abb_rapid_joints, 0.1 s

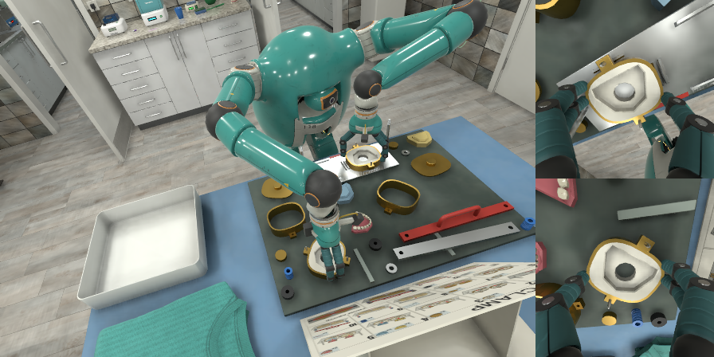R joints 121 54 -101 60 112 -80 38, 648 -240 39, 0 -1 -100, 99 -17 1, 99, tips 0 -58 146, 12 56 147, -12 59 147. L joints 130 48 -91 116 -75 74 -35, 395 20 54, 1 -1 -100, -60 -80 0, 101, tips 0 60 146, 12 -58 147, -12 -58 147. Torso joints 400. Base. Camera 988 -393 686, -71 12 -70, 33 93 -18
T_ROB_R: MoveAbsJ [121.3,54.0,-101.1,60.5,112.0,-79.8,38.4], vmax, fine, tool0;
T_ROB_R: g_MoveTo 98.8;
T_ROB_R: Set_thumb [0.0,-58.4,145.6];
T_ROB_R: Set_index [11.5,56.4,146.8];
T_ROB_R: Set_middle [-11.5,58.5,146.8];
T_ROB_L: MoveAbsJ [129.9,48.2,-90.9,116.0,-74.9,74.5,-35.0], vmax, fine, tool0;
T_ROB_L: g_MoveTo 100.9;
T_ROB_L: Set_thumb [0.0,59.9,145.7];
T_ROB_L: Set_index [11.5,-57.9,146.6];
T_ROB_L: Set_middle [-11.5,-58.3,146.5];
Set_torso [400.1];
Set_base [0.0,0.0,0.0];

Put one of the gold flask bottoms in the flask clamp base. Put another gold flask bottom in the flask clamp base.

T_ROB_R: MoveAbsJ [121.4,54.0,-101.1,60.5,112.0,-79.9,38.3], vmax, fine, tool0;
T_ROB_R: g_MoveTo 84.2;
T_ROB_R: Set_thumb [0.0,-20.0,141.8];
T_ROB_R: Set_index [11.5,25.5,145.8];
T_ROB_R: Set_middle [-11.5,26.9,145.8];
T_ROB_L: MoveAbsJ [129.7,48.3,-91.0,116.0,-74.9,74.2,-35.1], vmax, fine, tool0;
T_ROB_L: g_MoveTo 104.6;
T_ROB_L: Set_thumb [0.0,62.4,145.7];
T_ROB_L: Set_index [11.5,-60.4,146.6];
T_ROB_L: Set_middle [-11.5,-60.9,146.5];
Set_base [-0.2,0.0,0.0];
